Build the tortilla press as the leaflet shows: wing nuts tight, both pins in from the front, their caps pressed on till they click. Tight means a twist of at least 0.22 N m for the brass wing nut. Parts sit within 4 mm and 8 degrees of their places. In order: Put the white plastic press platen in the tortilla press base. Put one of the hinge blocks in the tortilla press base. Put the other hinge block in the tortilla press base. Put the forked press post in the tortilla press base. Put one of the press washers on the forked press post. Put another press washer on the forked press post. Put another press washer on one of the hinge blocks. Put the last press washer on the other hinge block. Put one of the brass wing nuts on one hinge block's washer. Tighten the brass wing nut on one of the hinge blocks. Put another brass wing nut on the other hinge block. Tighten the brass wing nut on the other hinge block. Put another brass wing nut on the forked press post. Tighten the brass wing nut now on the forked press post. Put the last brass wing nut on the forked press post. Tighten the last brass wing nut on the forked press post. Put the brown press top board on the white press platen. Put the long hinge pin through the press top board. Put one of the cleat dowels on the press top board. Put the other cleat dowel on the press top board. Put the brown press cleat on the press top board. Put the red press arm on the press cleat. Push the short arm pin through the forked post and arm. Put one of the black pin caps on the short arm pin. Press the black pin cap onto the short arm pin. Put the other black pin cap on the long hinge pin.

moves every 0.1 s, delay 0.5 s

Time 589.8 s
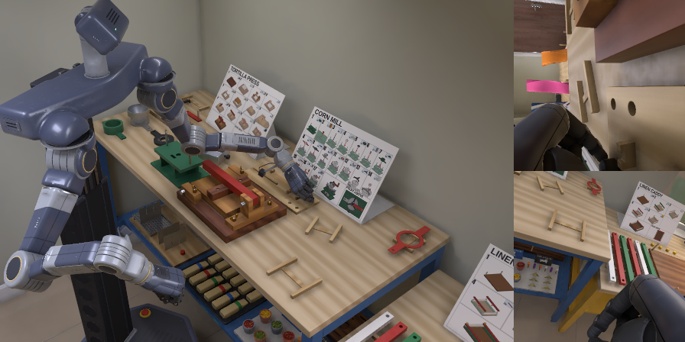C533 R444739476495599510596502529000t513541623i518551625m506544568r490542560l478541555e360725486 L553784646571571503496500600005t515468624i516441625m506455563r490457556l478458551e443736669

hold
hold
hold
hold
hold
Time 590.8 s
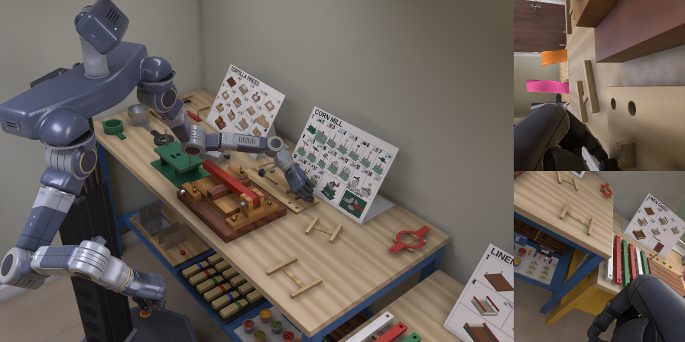C533 R437739470500600500592500538000t513541623i518551625m506544568r490542560l478541555e357726489 L553784646571571503496500600005t515468624i516441625m506455563r490457556l478458551e443736669

L497474500500499502500
L493463500499497507500
L487458498498495512500e501489518
L482456498499493515500
L480458497498492516500
L478460497497492516500
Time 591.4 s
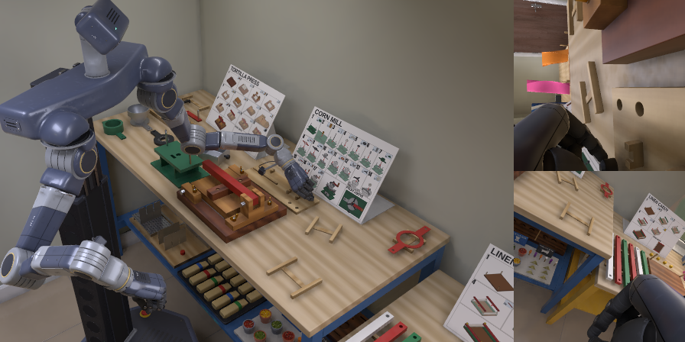C533 R437740470499600500592500538000t513541623i518551625m506544568r490542560l478541555e357726489 L553779646570572503495500600005t515468624i516441626m506455563r490457556l478458551e442736671

L475462497497493516500
L472464496497493516500e506484515
L469468496496493516500
L464474496495493516500
L461480496495493516500
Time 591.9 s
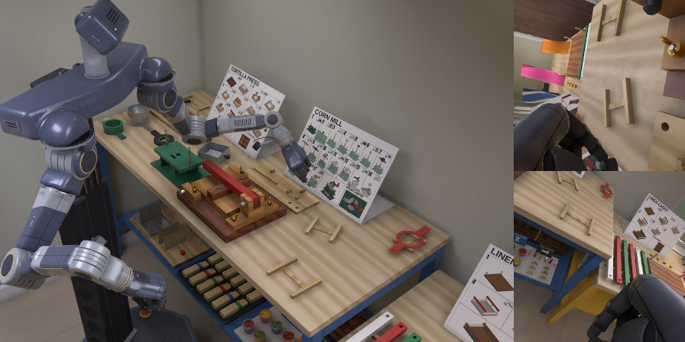C533 R437740470500600500592500538000t513541623i518551625m506544568r490542560l478541555e357726489 L542757645548587508483500599005t515468624i516441626m506455563r490457556l478458551e444729679

L459486495495493516500
L460491495495493515500
L467496496495494512500e487503501
L475499498496496509500
L486500499
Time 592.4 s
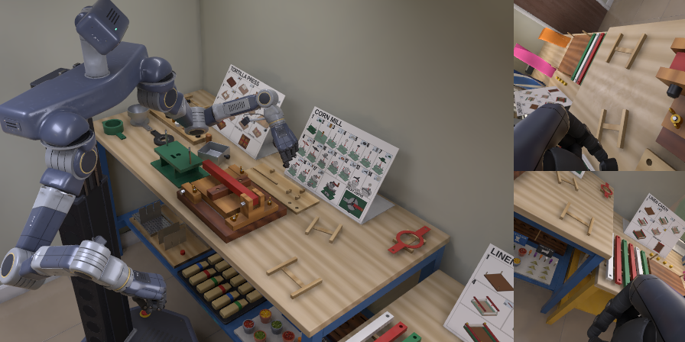C533 R437740470499600500592500538000t513541623i518551625m506544568r490542560l478541555e357726489 L524742643519598506470500595005t515468624i516441626m506455563r490457556l478458551e443724685

hold
L499500500499500501500
hold
B499500500
B493504500
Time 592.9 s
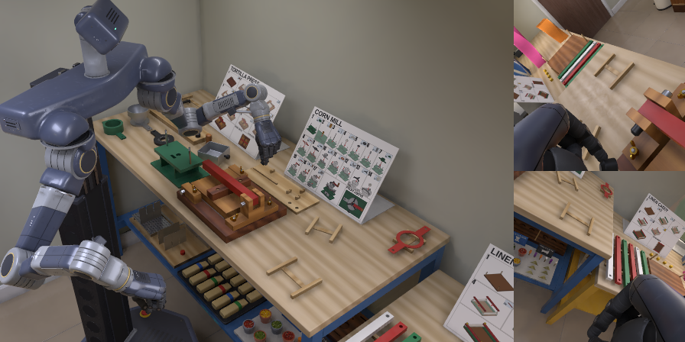C533 R437740470500600500592500538000t513541623i518551625m506544568r490542560l478541555e357726489 L508739641501600501462500592005t515468624i516441626m506455563r490457556l478458551e437726685

B483510501
R497498503499500499500 B470518501
B460524501
B453528501
B449529502
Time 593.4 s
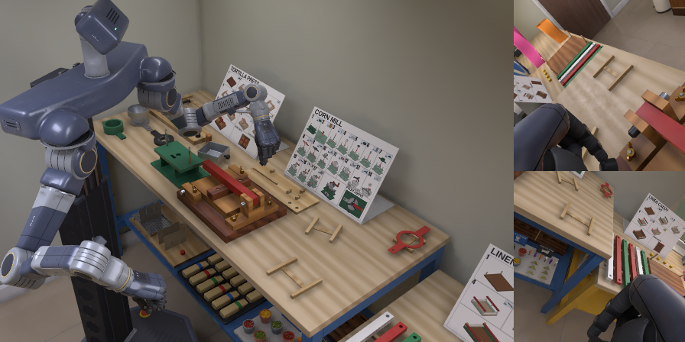C533 R437740470499600501592500538000t513541623i518551625m506544568r490542560l478541555e356726490 L507740641499600500462500592005t515468624i516441626m506455563r490457556l478458551e436726686

B449529502
B453528501
B460524501
B469518501
B481511501
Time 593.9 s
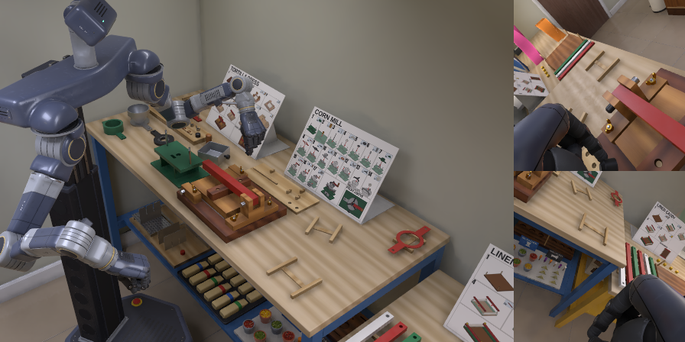C533 R421739492500600500592500539000t513541623i518551625m506544568r490542560l478541555e341726511 L491739663500600500461500592005t515468624i516441626m506455563r490457556l478458551e420726707

B493504500
L502499496501500500500
L503500496
hold
hold
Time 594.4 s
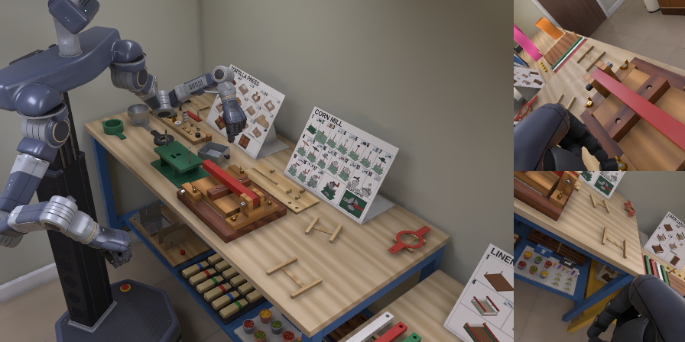C533 R408739511500600499592500539000t513541623i518551625m506544568r490542560l478541555e328726528 L476739682500600499461501592005t515468624i516441626m506455563r490457556l478458551e407726725

hold
hold
hold
hold
hold
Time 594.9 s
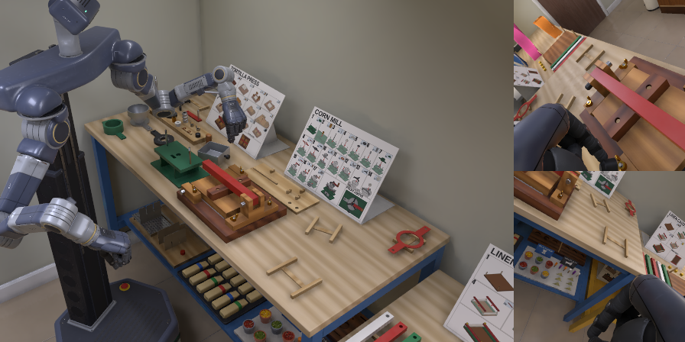C533 R409740509500600500592500539000t513541623i518551625m506544568r490542560l478541555e327726528 L477739681500600500461500592005t515468624i516441626m506455563r490457556l478458551e407726725

R498504501e500505500 L498504501e500505500
R498512501e500513500 L498512501e500513500
R499519501e500520500 L499520501e500520500
R499525500e500523502 L499525500e499523499
R499526500e500523503 L499525500e498523498
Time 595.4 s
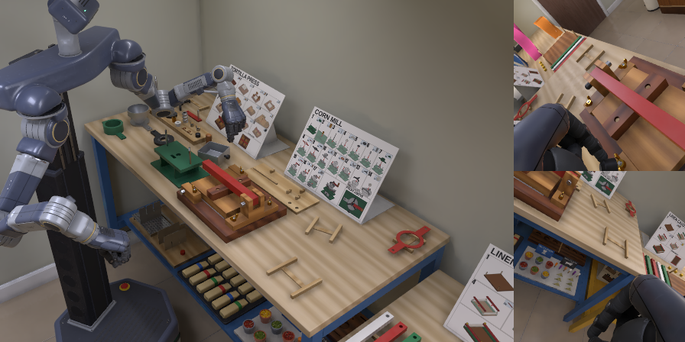C533 R408740509500600500592500539000t513541623i518551625m506544568r490542560l478541555e327726528 L477739681500600500461500592005t515468624i516441626m506455563r490457556l478458551e407726725

R499521500e500521501 L499521500e500521499
R499520500t502503499e500520500 L499520501e500521500
R499519500e500520499 L499519501e501520500
R499520500e500521500 L499520500e501521499
R501501501 L501501501500500500500
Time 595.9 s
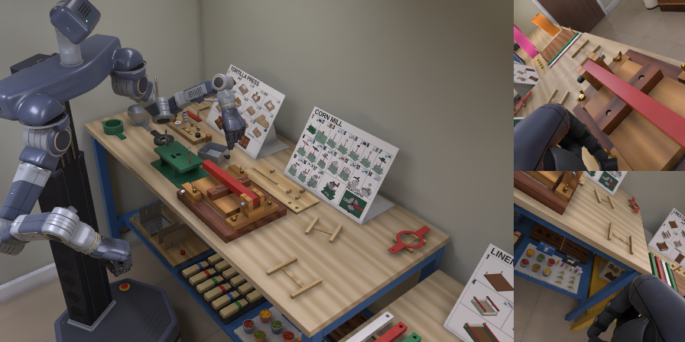C533 R408751510500600500592500539000t513541623i518551625m506544568r490542560l478541555e327737529 L477751681500600500461500592005t515468624i516441626m506455563r490457556l478458551e406736724

hold
L500500500
hold
hold
Le500497504
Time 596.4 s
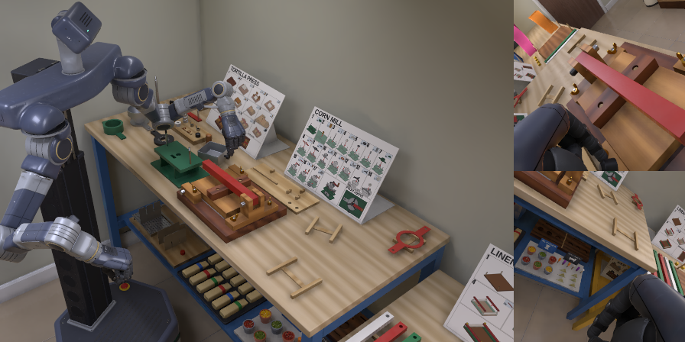C533 R408756510500600500592500539000t513541623i518551625m506544568r490542560l478541555e327742529 L477755682500600501461499592005t515468624i516441626m506455563r490457556l478458551e406741725

Le497488513
Le495479521
Le494474523
Le495472522
Le496470521
R499500500t501502499 Le497469519
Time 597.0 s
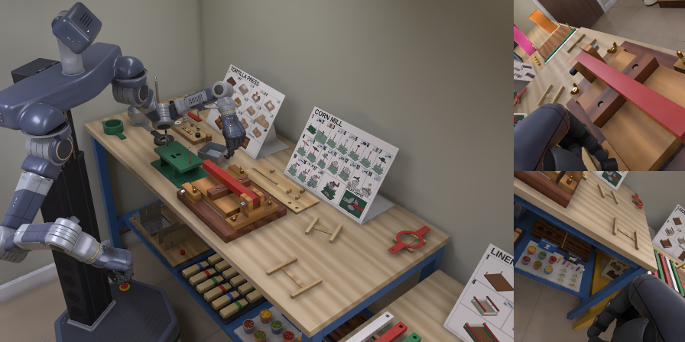C533 R408756510500600500592500539000t513541623i518551625m506544568r490542560l478541555e327742529 L477756682500600501461499592005t515468624i516441626m506455563r490457556l478458551e405739727

Le498479512
hold
hold
hold
R506500510498496499500 L504494503499498505500
